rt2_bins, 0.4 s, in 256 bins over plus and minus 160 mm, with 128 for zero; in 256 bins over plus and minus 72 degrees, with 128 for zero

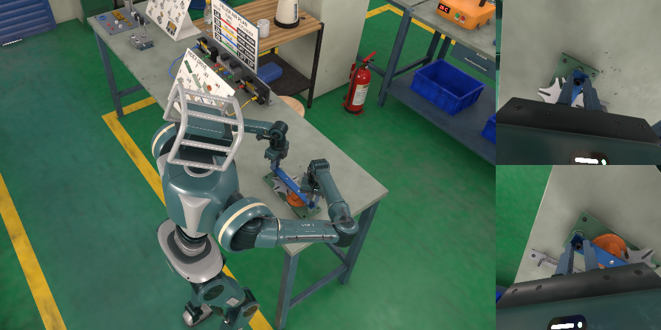R 460 -109 79, 0 0 -100, -70 71 0, 19. L 459 135 79, -1 1 -100, 97 24 0, 19. Base. Camera -381 -817 1467, 40 54 -74, 82 -58 1

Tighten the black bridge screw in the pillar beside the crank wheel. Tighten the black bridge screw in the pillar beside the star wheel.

0 128 128 128 128 128 127 255 128 128 128 128 128 127 255 128 128 128
